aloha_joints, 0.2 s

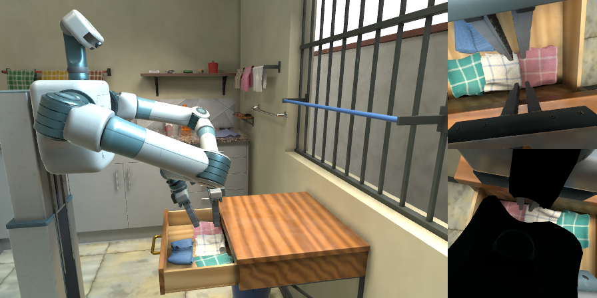R joints 69 3 -113 114 41 -88 120, 432 70 790, 36 0 -93, 1 -100 0, 17. L joints 79 22 -116 105 68 -65 -89, 520 71 783, 5 0 -100, 0 100 0, 17. Torso joints 772. Base. Camera 378 -1049 1372, 15 96 -23, 99 -16 -1
[1.382, 0.377, -2.016, 1.826, 1.181, -1.135, -1.549, 0.13, 1.201, 0.051, -1.981, 1.986, 0.720, -1.542, 2.094, 0.13, 0.772, 0.000, 0.000, 0.000]

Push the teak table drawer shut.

[1.412, 0.393, -2.010, 1.871, 1.189, -1.153, -1.523, 0.13, 1.257, 0.045, -1.975, 2.044, 0.790, -1.546, 2.021, 0.13, 0.772, 0.000, 0.000, 0.000]
